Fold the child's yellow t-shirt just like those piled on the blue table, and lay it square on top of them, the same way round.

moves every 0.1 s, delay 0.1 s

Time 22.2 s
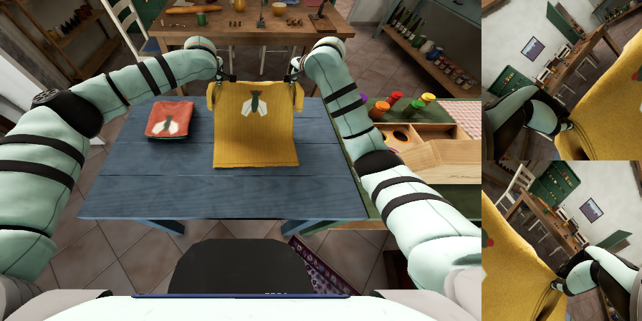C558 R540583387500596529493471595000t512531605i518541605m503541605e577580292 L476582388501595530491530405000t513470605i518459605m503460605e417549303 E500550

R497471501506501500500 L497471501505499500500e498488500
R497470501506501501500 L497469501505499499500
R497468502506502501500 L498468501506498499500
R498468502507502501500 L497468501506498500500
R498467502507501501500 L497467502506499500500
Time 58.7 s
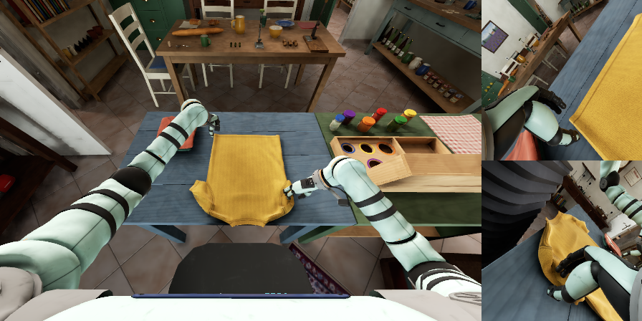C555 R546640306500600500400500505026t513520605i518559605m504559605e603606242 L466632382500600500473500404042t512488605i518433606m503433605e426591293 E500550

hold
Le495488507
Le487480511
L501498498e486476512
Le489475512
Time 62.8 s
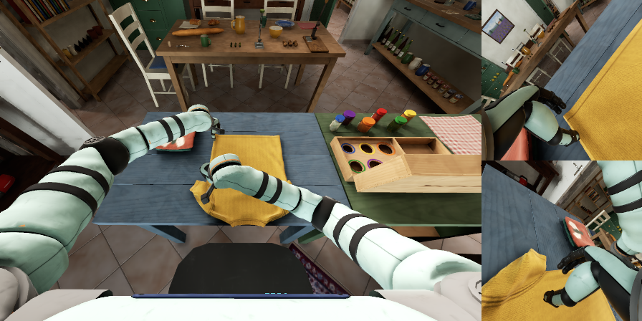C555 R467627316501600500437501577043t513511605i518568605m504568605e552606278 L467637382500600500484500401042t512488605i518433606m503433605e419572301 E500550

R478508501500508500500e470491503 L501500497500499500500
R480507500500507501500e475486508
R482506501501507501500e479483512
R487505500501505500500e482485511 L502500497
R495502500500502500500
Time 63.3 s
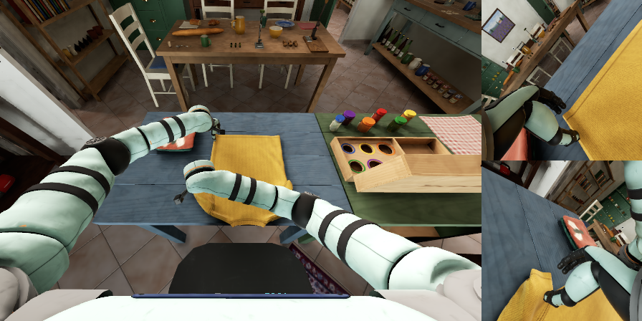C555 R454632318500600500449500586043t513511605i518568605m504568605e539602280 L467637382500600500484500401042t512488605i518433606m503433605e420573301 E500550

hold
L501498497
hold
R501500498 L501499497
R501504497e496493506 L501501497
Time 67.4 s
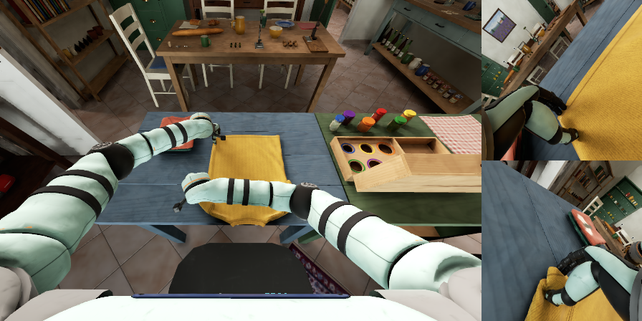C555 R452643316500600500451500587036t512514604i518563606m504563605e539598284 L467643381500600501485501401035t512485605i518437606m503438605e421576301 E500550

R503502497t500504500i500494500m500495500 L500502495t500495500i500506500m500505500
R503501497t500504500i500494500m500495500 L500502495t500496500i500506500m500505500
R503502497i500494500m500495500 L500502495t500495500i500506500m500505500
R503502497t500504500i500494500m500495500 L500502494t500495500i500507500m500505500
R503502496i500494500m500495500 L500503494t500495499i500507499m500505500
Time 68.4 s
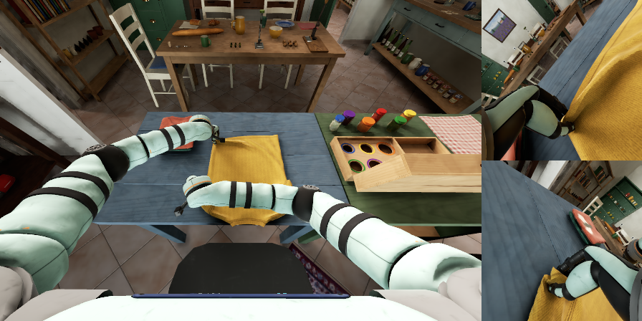C555 R453643313500600500451500587009t512525605i518545606m504549606e541600283 L466643378500600501485501401008t513473605i518453606m504452605e418577299 E500550

Rt500505500m500494500 Lt500495500i500506499
Rt500505500m500494499 L500503496t500495500i500507498m500505500
Rt500501500m500493499 Lt500493500i500506498m500505500
Rt500503499i499498499m500497498 L501502497t500498499i500504499m500506499
Rt502516495i498490496m500493497 Lt500490497i499505498m500504498
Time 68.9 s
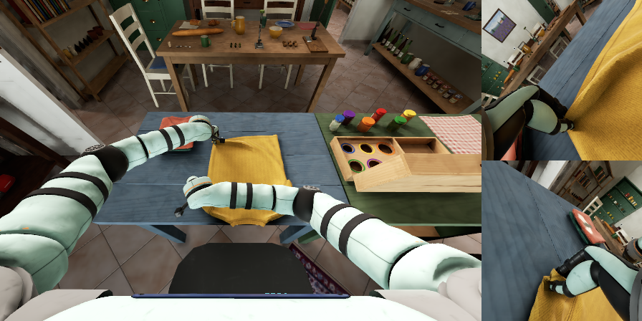C555 R453643313500600500451500587003t512528605i519542606m503544607e541600283 L466643377500600501485501401002t513471606i518457606m503456606e417577299 E500550

Rt504529487i497481491m501489494 Lt502475489i498516493m501509495
Rt506538478i496474485m501485491 Lt505462480i497523487m501512492
Rt506538478 Lt506459476i497526484m501514491
Ri496475484 Lm500514492
hold
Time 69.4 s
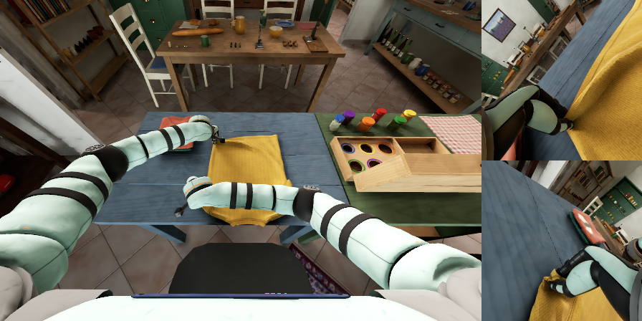C555 R454643312500600500451500587000t512530605i518541605m504544606e541600283 L466643377500600501485501401000t513470605i518458605m504458605e417577299 E500550

Rt506538478i496474484 Li497526485
Rm501485491
R501501499
R502498499500501500500 L501500498
R504494499500502500500 L501498498i497526484
R505491499500503501500 L502496497501500500500
R506489498500503501500 L504494497
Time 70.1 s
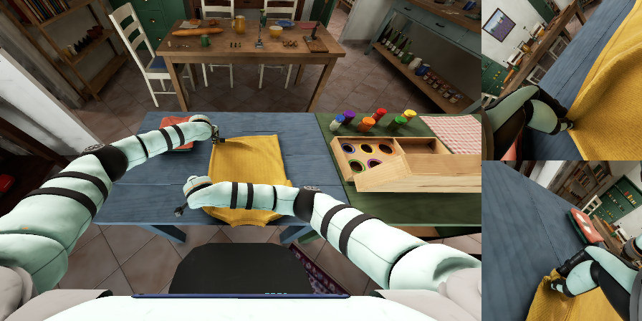C555 R454642312500600500453500588000t512530604i518542605m502544606e542600282 L467643377500600501485501401000t513470605i518458605m504458606e417576299 E500550

R507488497500503500500 L505493497501501500500
R508487498500503499500 L505492497502501500500
R510487499500504500500 L505492498
R511487499500505500500 L506492498502500500500
R512486499500505500500 L508492498
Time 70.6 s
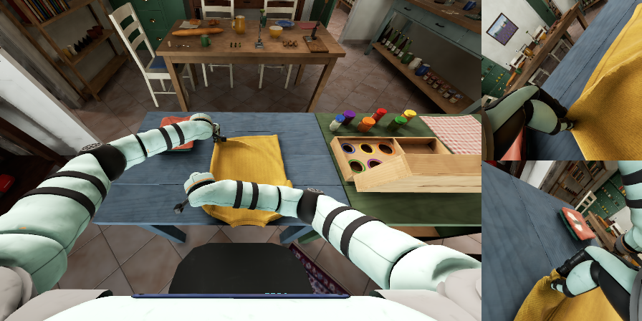C555 R458635312499600500459500591000t512530604i518542605m502544606e544602282 L469639377500600504485504401000t513470605i518458605m504458606e416576299 E500550

R514486498500505501500 L508492498502500501500
R516486498500506501500e503499502 L509492498
R517487499499506502500 L510492498502500502500
R519487499499506504500 L511492499503500503500
R520488498500506504500 L512493499503500503500
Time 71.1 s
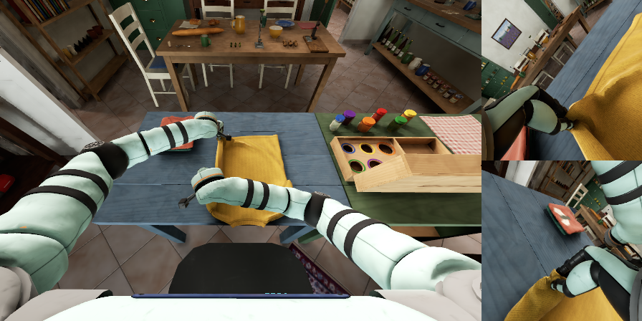C555 R467627312495600499470499595000t512530604i518542605m502544606e550605279 L474635377497600508484508402000t513470605i518458605m504458606e419575300 E500550

R521489499500506504500 L512494498502500503500
R520489499500506505500 L512494498502500503500
R519491498500506505500 L511495498502500503500
R518492498499506505500 L511495498502500503500
R516493499499505504500e507500500 L510495498502500503500
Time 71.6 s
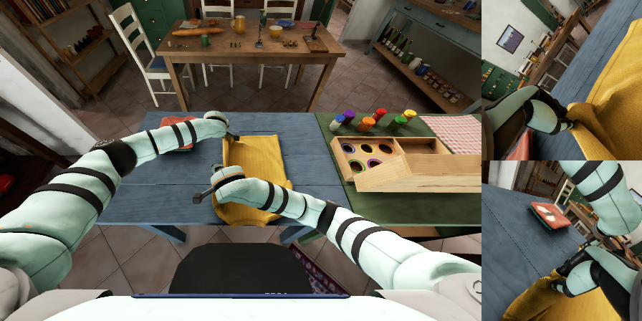C555 R476622312486599500480497598000t511530604i518542605m502544606e556608276 L479632377492599512484511402000t513470605i518458605m504458606e423575301 E500550

R513494499500504503500e506498502 L508497498
R508497499 L505498498501500501500
hold
hold
R501499498
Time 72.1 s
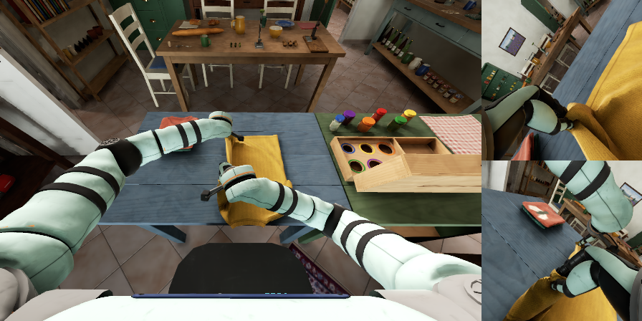C555 R480620312482598500484497599000t511530604i518541605m502544606e560609274 L481631378490599514484512402000t513470605i518458605m504458606e425575302 E500550

hold
R502499498500501500500
R505500498500502501500 L502500499500500501500
R509501498500503502500 L504500499501500502500
R512502498499504502500 L505500498501500502500
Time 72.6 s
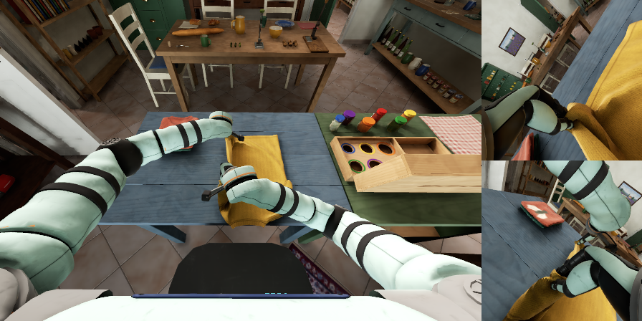C555 R482621312481598500486497599000t511530604i518541605m502544606e561610273 L481632378489598514484512402000t513470605i518458605m504458606e426575302 E500550

R513503498499504502500 L506500498501500502500
R514504498499505503500m502484491 L507501498501500502500
R515504499499505503500 L506502498502499503500
R515506498499505503500 L506502499502499503500
R516507498499506503500 L507502499501499503500
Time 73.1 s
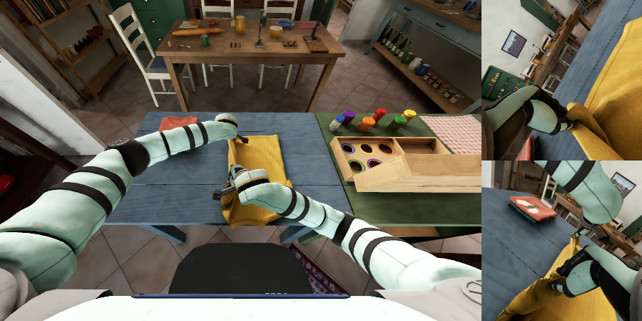C555 R489623312476597500496499600000t511530604i518541605m504545607e568612268 L484633378484597517484514402000t513470605i518458605m504458606e431576302 E500550

R516507498499506503500e510500497 L507502498501499503500
R516508498499506503500 L507502498501499503500
R515509499498506503500 L507503499501499503500
R514510499498505503500 L506503499501499503500
R514511499499505503500 L505504498
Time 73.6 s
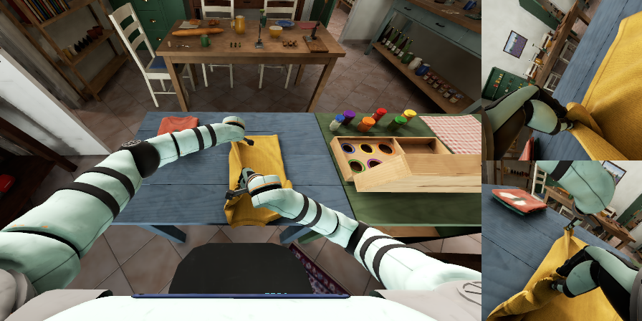C555 R496628312470595500506502600000t511531604i518541605m504545607e574613263 L487635378479596517485514402000t513470605i518458605m504458606e436576302 E500550

R514511498499505503500 L506504498501499502500
R513511498499505503500 L505504498501499503500
R511512499499504503500 L505504498
R510512499498504502500 L504504498500499502500
R509510499498503502500e503498501 L503504499
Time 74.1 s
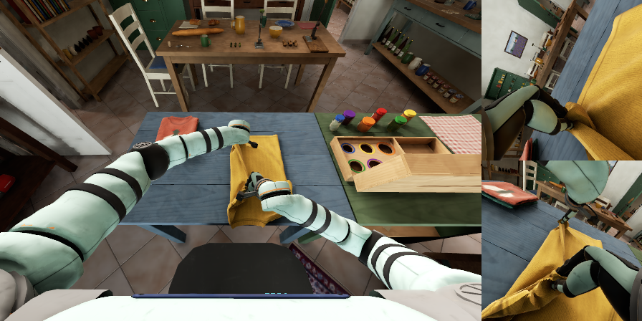C555 R503635312465594501515505599000t510531604i518541605m504545607e582614257 L490638378474595518486514402000t513470605i518458605m504458606e442578301 E500550

R508509499499503502500e503497503 L503504499500499501500
R506508499 L503503498
R504504498500501501500 L501500498501500501500
hold
hold
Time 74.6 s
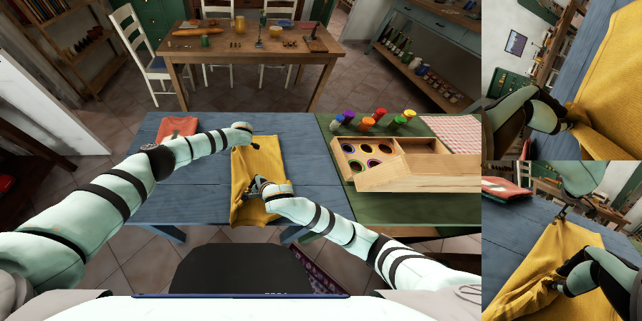C555 R505638312462593501518506598000t510531604i518541605m504545607e585613255 L491639378473595518486515402000t513470605i518458605m504458606e445578301 E500550

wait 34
R499500500 L499500498
R497500501500500501500 L498500499500500501500
R496500501500500503500 L497499500
R496500502500500503500 L497499500501500501500
R496500503500500503500 L496499501502500502500
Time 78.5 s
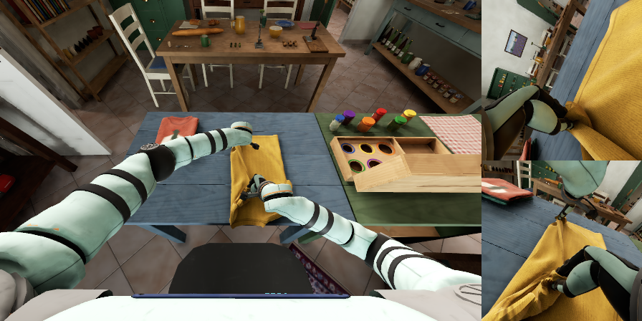C555 R503638313460592501518507598000t510531604i518541605m504545607e584613256 L490639379472595518486514402000t513470605i518458605m504458606e445578301 E500550

R495500503500500504500 L496500501
R494500503500500504500 L496500500501500502500
R494500503500500504500 L496500500501500502500
R494500503500500504500 L496499501501500502500
R494500503500500504500 L496499501
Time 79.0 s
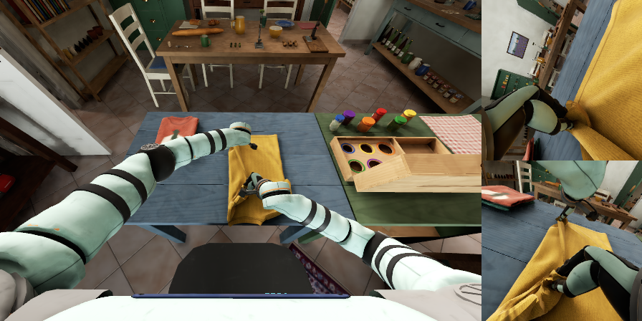C555 R500639315454589501517508598000t510531604i518541605m504545607e583613257 L488640380470593520486516402000t513470605i518458605m504458606e445578301 E500550

R494500503500500504500 L496500500501500501500
R495500502500500504500 L496500500501500502500
R496500502500500503500 L497499500
R497500501500500502500
L499499498
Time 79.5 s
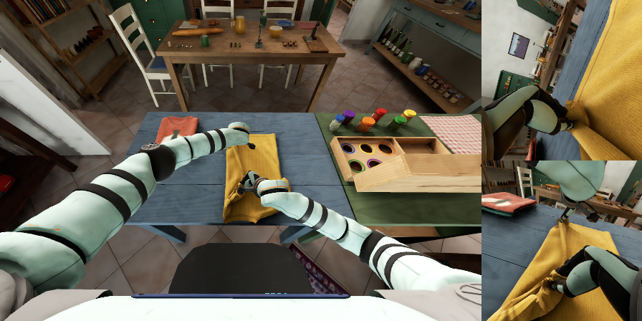C555 R496639317449586500516509598000t510531604i518541605m504545607e582613258 L486640382467592521485517402000t513470605i518458605m504458606e445578301 E500550

hold
R501499499
hold
R501499499
R500495499500500499500 L500496498
R498490498501499497500 L499493498500500498500
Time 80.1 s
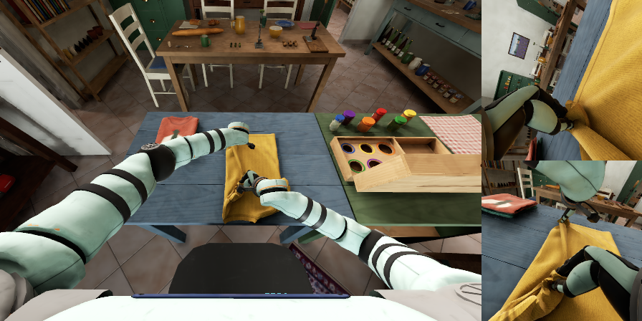C555 R496638317448585500516509598000t510531604i518541605m504545607e581613258 L485640382467592521485517402000t513470605i518458605m504458606e445578301 E500550

R495487498501499496500 L498491498500500497500e492494503
R494485498501498495500 L497490498500500497500
R493485498501498493500e482497518 L497490498500500496500
R491485498501497493500 L496490498500500495500
R489488498502497493500 L495491498500500495500
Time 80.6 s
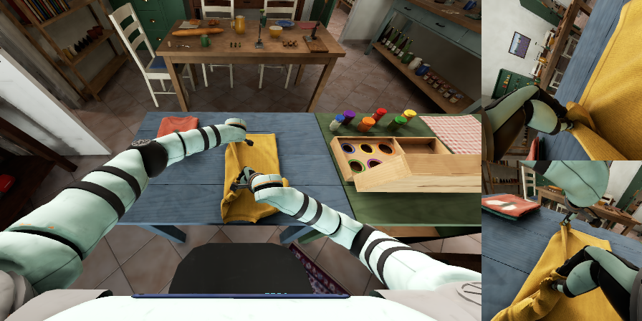C555 R492631317457590500514506599000t510531604i518541605m504545607e575613264 L484636382473594521486517402000t513470605i518458605m504458606e438575302 E500550

R487491498502497492500 L494494498499500494500
R485494498501496492500 L493496498499500494500
R483497498501495492500 L491498498499500494500
R481499498502495492500 L490499498499500494500
R480499498502496492500e471492516 L489498498499501494500
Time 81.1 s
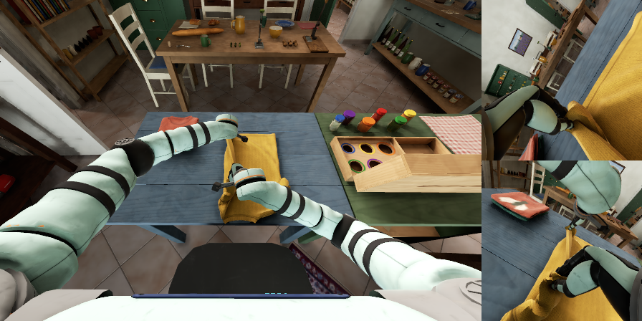C555 R485628317470595500507502600000t510531604i518541605m504545607e565612268 L481634382483597519488517402000t513470605i518458605m504458606e432575302 E500550

R479499498501495492500e471490516 L488499497498501494500
R479500498501495492500e471490514 L488499497498501494500
R479500497501495493500e473490513 L489499498498501494500
R480500498501495494500 L489499498498501495500
R483500498500496495500 L490498498499501496500
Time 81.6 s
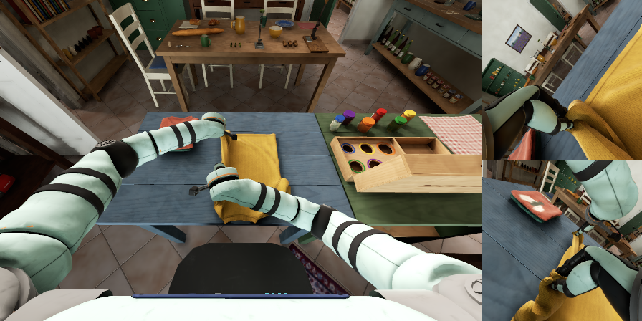C555 R474629317485599500498499600000t511531604i518541605m504545607e552609274 L474634382494599516488515402000t513470605i518458605m504458606e422575301 E500550

R487500498500497496500 L491499497499501497500
R493500498 L495499497499500498500
hold
hold
hold
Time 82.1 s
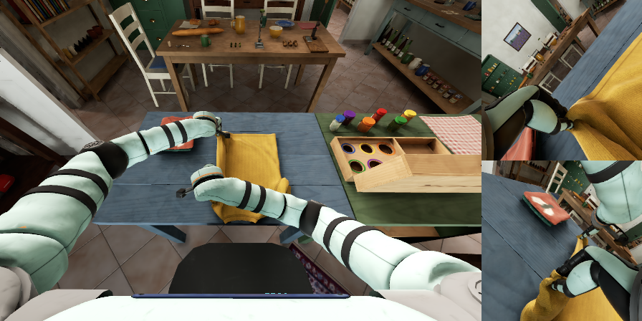C555 R468629316491600500493499600000t511531604i518541605m504545607e545607275 L471634382500599514488514402000t513470605i518458605m504458606e418575300 E500550

hold
R504499498500500502500 L503499498500500502500
R508499498500501503500 L506499498501501504500
R511499498500502505500 L508499497502501505500
R512499497500502506500 L509499497502500506500
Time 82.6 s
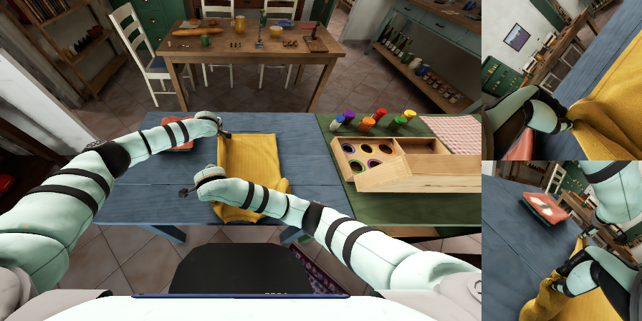C555 R469629316489599500494499600000t511531604i518541605m504545607e547608275 L472634382497599515487515402000t513470605i518458605m504458606e419575300 E500550

R514499498500503506500 L510500497501500507500
R514499498499503507500e514500502 L510501497501500508500
R515499498499503508500e515500501 L509500498502500509500
R516500498499504508500e515501498 L510500498503501509500
R516500498499504508500e515501497 L510501497503501509500
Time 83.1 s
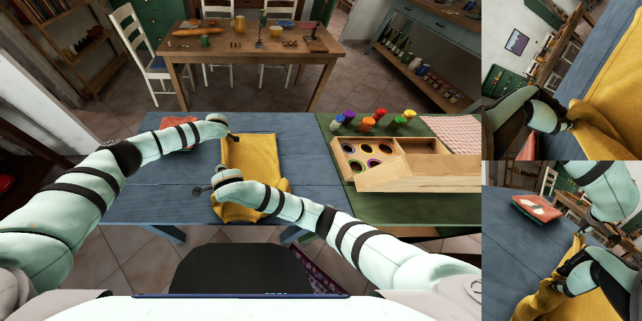C555 R475629316475597500499500600000t511531604i518541605m504545607e557610272 L476634382484597518485516402000t513470605i518458605m504458606e426575302 E500550

R516500498499505509500e516501496 L510501497502500509500
R515502498499505510500 L509501497502499509500
R515505498498504510500 L509502498503500510500
R514508498498504509500 L508504498503500509500
R513510499498505509500 L507504497502499508500
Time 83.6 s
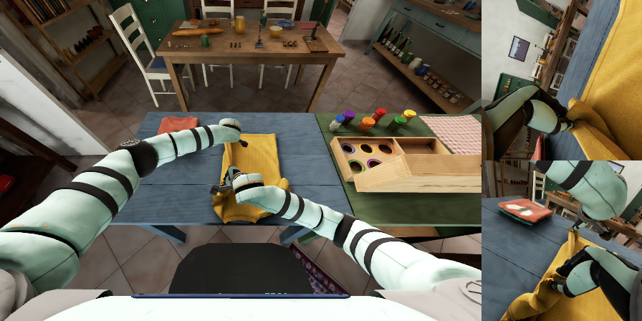C555 R483631316457590501508503600000t510531604i518541605m504545607e571613266 L480636382465591523481518403000t513470605i518458605m504458606e438577302 E500550

R512511499498504509500 L506504497502499508500
R511511498498504508500 L505504497502500507500
R509510498498504507500 L504504497502500506500
R507508498498503506500 L504503497502500505500
R505504499 L502501498501500503500
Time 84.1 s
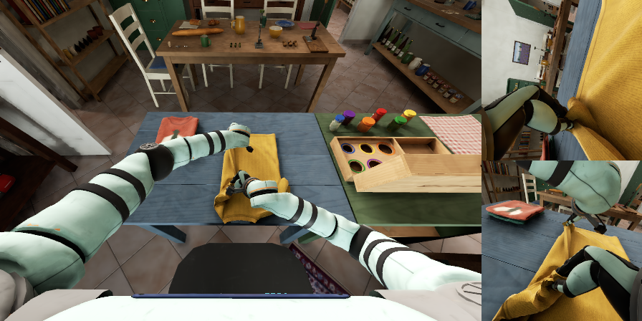C555 R488636316445583501515508599000t510531604i518541605m504545607e577614260 L482638381455585526480518404000t513470605i518458605m504458606e445578301 E500550

hold
hold
hold
Lt505460477i497525485
L501498499t503473487i498514493m500504496
L501498500t501499498i500491501m499487500
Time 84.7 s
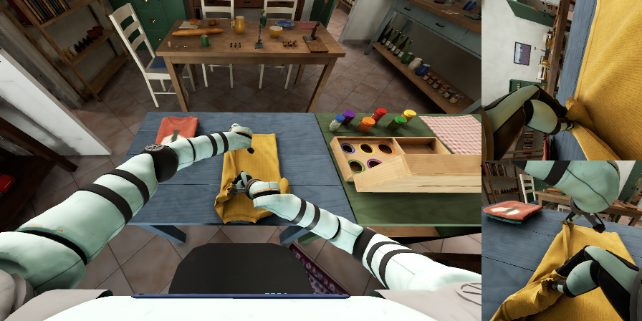C555 R489637316443582501516510598000t510531604i518541605m504545607e578614259 L483639382453584526479519404000t513470605i518458605m504458606e447578300 E500550

L501499500t500519499i500475500m499477500
L502499500500500499500t500524499i500473499m499475499
L502498500t499522500i499478499
L501498500501500499500t500510500i499491499m500492500
L501498500t500502500m500498500
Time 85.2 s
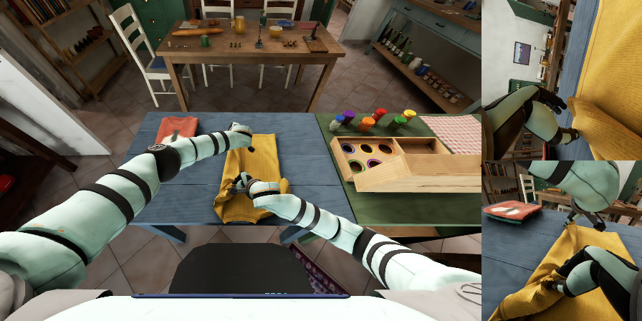C555 R489637316443582501516510598000t510531604i518541605m504545607e578614259 L483639383453584526480519404044t513489604i518432605m503432605e449578300 E500550

L501498499500500499500
L501498499
L501498499
L501498498
hold
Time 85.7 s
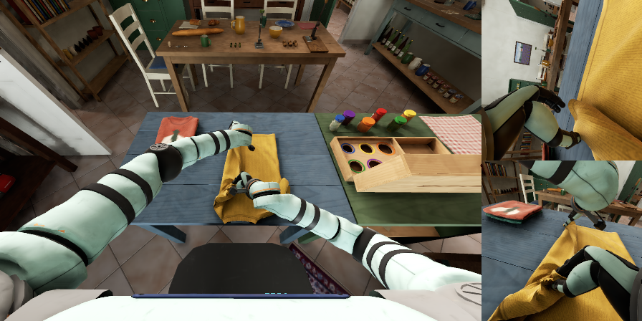C555 R489637316443582501516510598000t510531604i518541605m504545607e578614259 L484639384455585527480519404049t513491604i517430605m503430605e450577300 E500550

hold
L500495497499500497500
L499490497497501494500
L498487497496501493500e483491507
L498487497496502492500e482491506
